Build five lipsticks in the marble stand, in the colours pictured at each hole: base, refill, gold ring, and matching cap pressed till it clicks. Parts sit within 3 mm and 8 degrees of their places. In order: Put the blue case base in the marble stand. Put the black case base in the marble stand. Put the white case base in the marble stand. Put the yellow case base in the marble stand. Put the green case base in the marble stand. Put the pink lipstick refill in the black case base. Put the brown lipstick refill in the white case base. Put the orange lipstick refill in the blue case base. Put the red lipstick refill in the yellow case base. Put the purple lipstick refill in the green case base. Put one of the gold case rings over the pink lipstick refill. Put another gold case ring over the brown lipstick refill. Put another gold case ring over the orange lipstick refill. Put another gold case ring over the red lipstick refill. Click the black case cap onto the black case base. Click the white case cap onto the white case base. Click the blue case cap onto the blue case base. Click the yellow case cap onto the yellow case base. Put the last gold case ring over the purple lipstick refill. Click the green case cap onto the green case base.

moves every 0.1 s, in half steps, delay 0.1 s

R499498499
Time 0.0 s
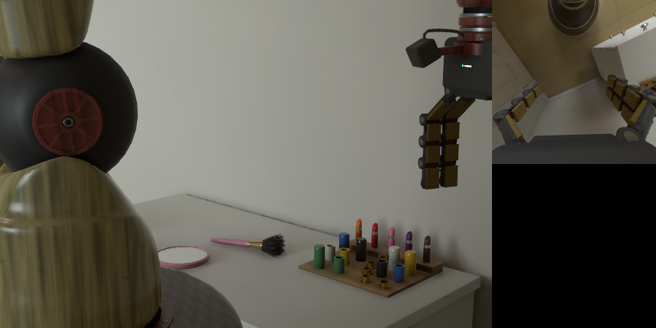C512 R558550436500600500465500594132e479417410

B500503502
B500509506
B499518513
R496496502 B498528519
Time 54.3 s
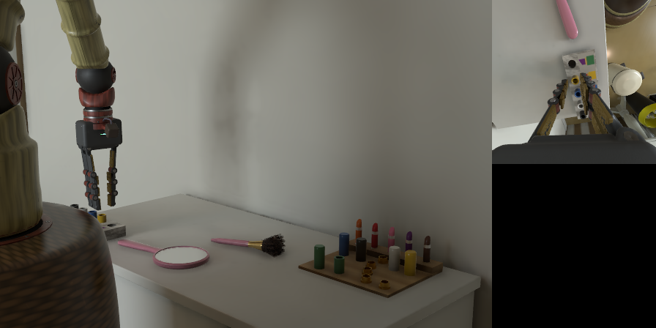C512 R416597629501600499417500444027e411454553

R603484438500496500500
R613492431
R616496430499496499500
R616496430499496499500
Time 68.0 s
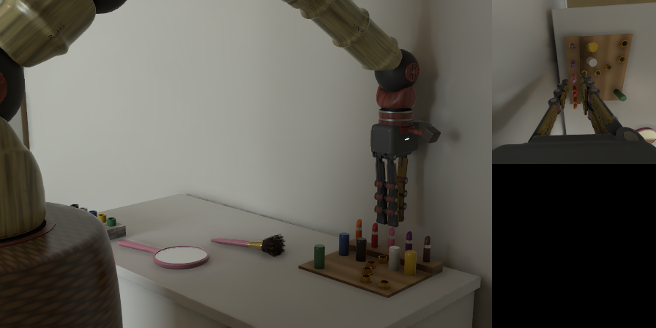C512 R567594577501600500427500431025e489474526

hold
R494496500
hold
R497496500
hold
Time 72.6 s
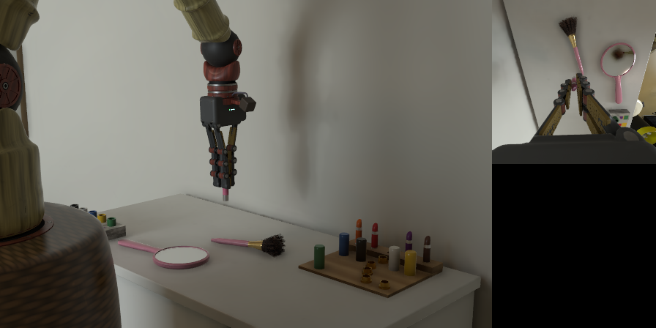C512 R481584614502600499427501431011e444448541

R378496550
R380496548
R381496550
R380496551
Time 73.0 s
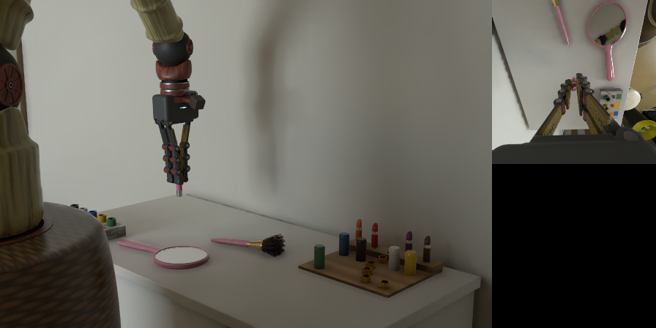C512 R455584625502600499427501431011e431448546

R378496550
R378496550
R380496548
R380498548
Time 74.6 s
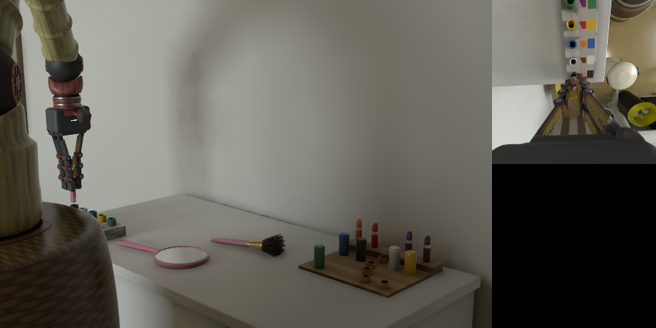C512 R393594652501600500427501432011e399465564

hold
hold
R503494494
hold
hold
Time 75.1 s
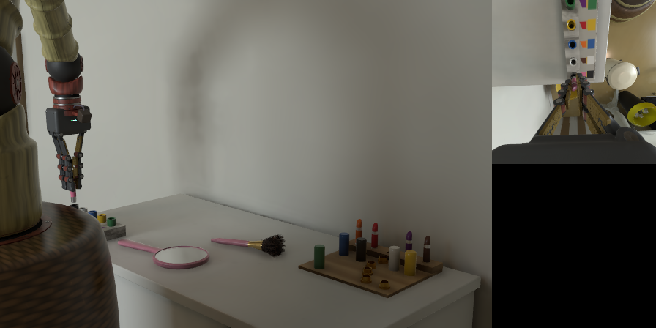C512 R393594652501600500427500431011e399465564

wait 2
R500498497
R500504497
R501506496
R501508496
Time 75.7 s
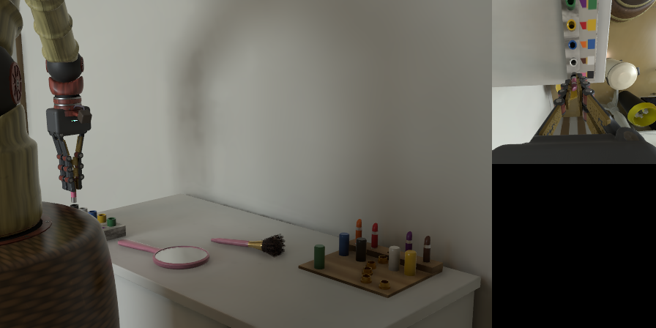C512 R393594652501600500427500431011e399466564

R500506497
R500508497
R500506497
R500506497
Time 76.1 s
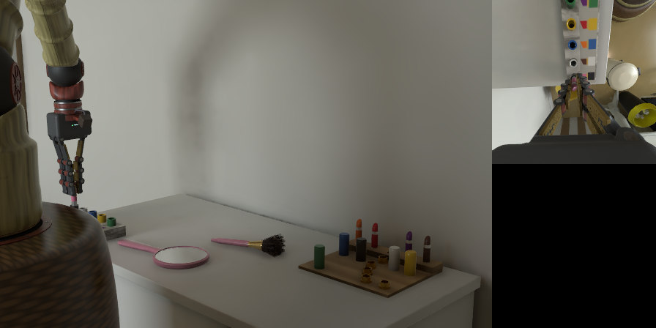C512 R393597652501600500427500431011e399467565

R500506497
R500508497
R500508497
R500508497
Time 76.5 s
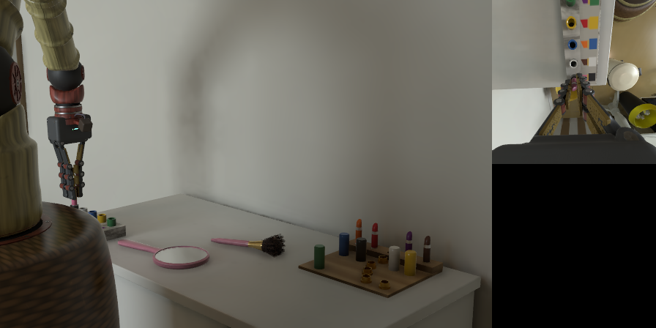C512 R393599652501600500427500431011e399469566

R498508496
R498508496
R500504497
hold
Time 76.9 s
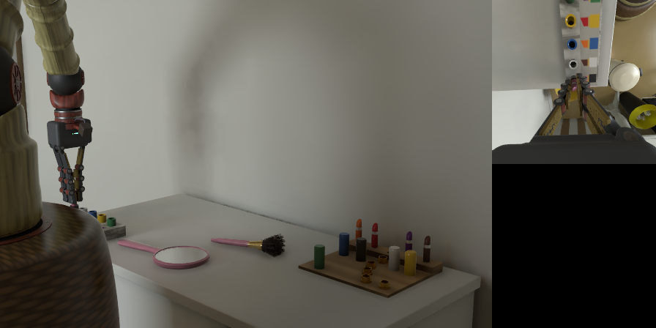C512 R393602652501600500427500432011e399470566

hold
hold
R500496497500500500510
hold
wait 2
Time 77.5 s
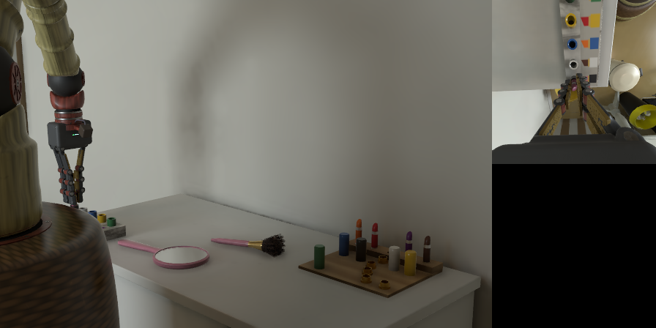C512 R393602652501600499427500431011e399470567

hold
hold
hold
hold
R500488497
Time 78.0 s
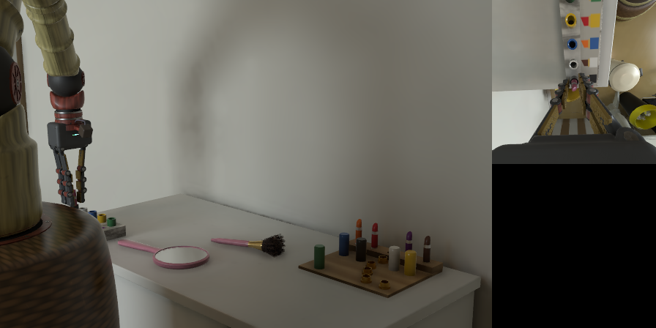C512 R393602652501600499427500431021e399470566

R500476497
R500456497
R501438496
R511434491
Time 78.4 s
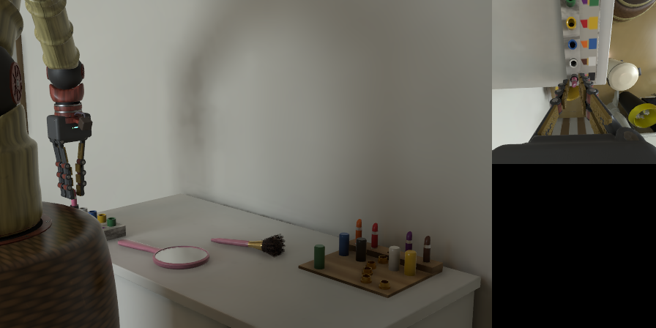C512 R393596652501600500427500431021e399468565

R531448482
R559472470
R585488457
R605494448
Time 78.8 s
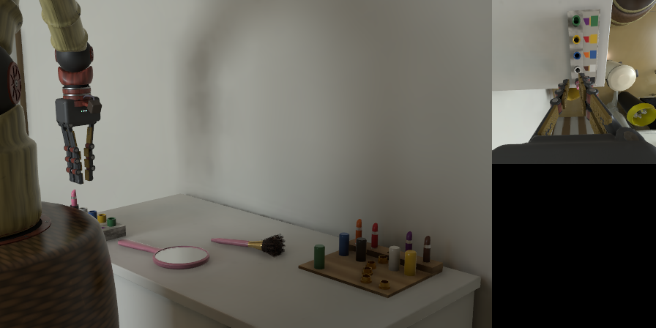C512 R400588649501600500427501431021e403460561

R616496442
R619496439
R619496439
R620496440
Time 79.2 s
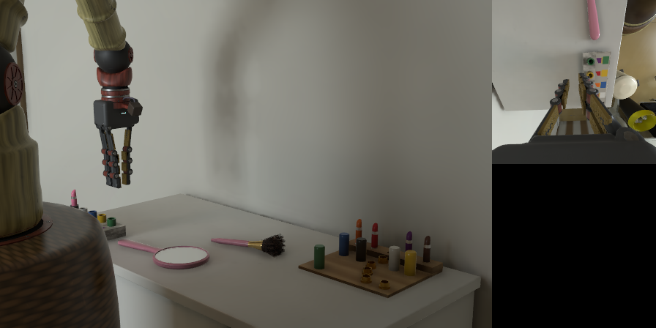C512 R427588636500600500427500431021e415453554

R620498440
R620496440
R620496440
R620496440
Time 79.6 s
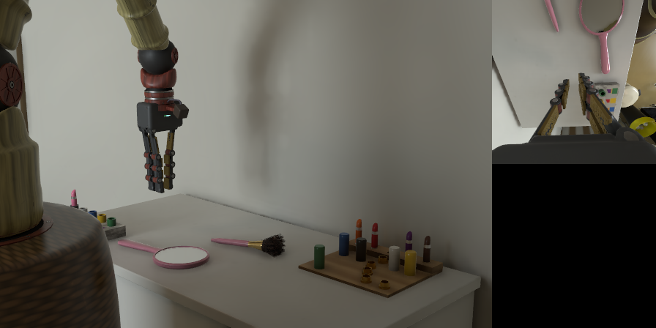C512 R452588624500600500427500431021e428450548

R619498439
R620496440
R620494440
R620494440
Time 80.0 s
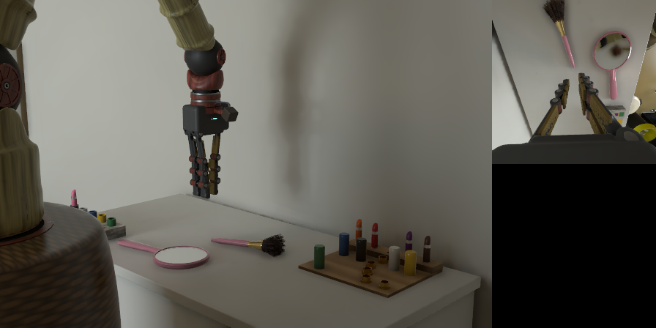C512 R478588611500600500427500431021e441449542

R620496440500500497500
R620496440
R620498440
R620498440
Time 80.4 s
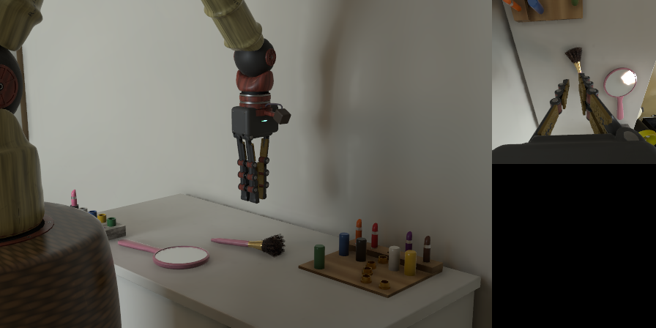C512 R503588599500600500427500431021e453450536

R620496440
R620496440
R620496440
R620498440
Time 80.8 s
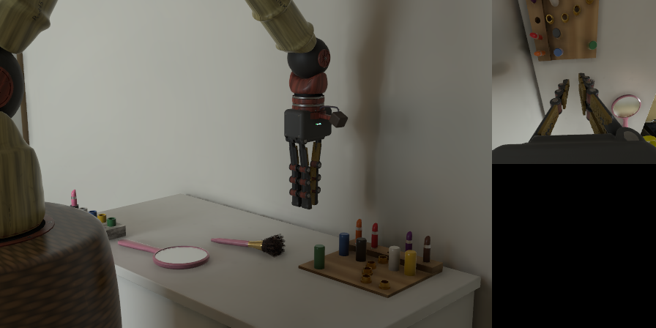C512 R529588587500600500427500431021e466454530

R620496440
R619496439
R620496440
R616500442
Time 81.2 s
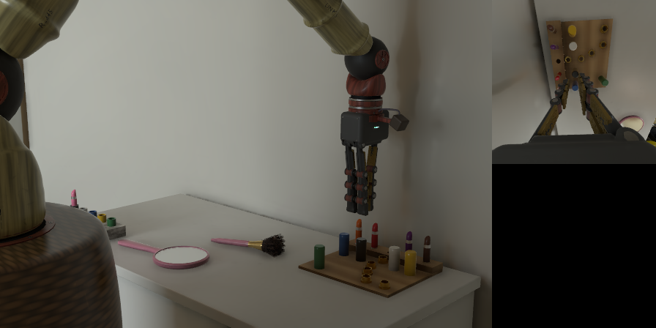C512 R555588575500600500427500431021e480461524

R610502445
R592508452
R566520466
R538524481
